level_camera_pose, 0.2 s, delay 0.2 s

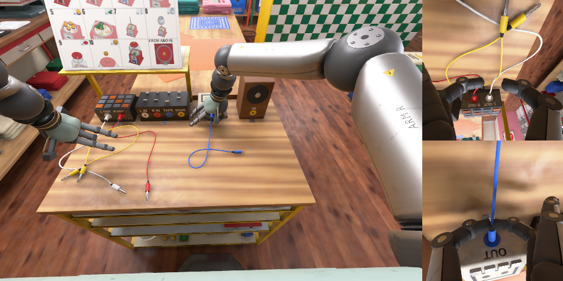R 0 512 545, -18 97 19, -98 -16 -10, 0, tips 0 -11 128, 23 84 143, 0 7 130, -23 80 144. L -427 438 362, -13 94 31, -99 -12 -6, 24, tips 0 22 129, 23 -101 131, 0 -20 131, -23 -102 129. Base. Camera 543, 0 76 64, 100 0 0
R500628386482597519402484490000t500500500i500500500m500500500r500500500 L393609340487594531401488494024t500500500i500500500m500500500r500500500 B500500500

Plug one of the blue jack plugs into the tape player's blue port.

R500628386482596519402484490023t500488502i500516489m500514501r500518488 L393610340486595527407478529024i500499499 B501500500
